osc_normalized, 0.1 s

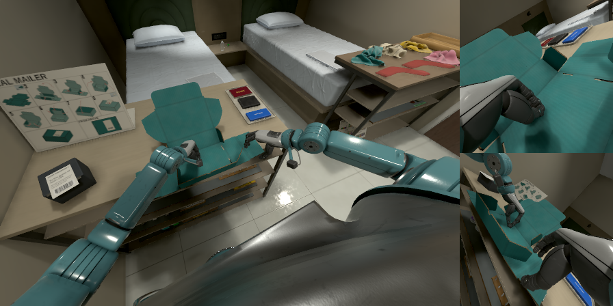R 412 -285 87, 24 20 -95, 86 40 30, 55, tips 15 12 124, 21 82 125, 4 82 125. L 535 -81 17, 3 -24 -97, -92 38 -12, 0, tips 14 -43 123, 20 -49 125, 5 -47 122. Base. Head -27 53. Camera 128 -33 563, 54 -27 -80, -45 -89 0

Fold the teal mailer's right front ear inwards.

[0.007, -0.010, -0.068, -0.014, 0.005, 0.020, -0.16, 0.000, 0.000, 0.000, 0.000, 0.000, 0.000, 0.000, 0.000, 0.000, 0.000, 0.000, 0.000, 0.000, 0.000, 0.000, 1.00, 0.000, 0.000, 0.000, 0.000, 0.000, 0.000, 0.000, 0.000, 0.000, 0.000, 0.000, 0.000, 0.000, 0.000]
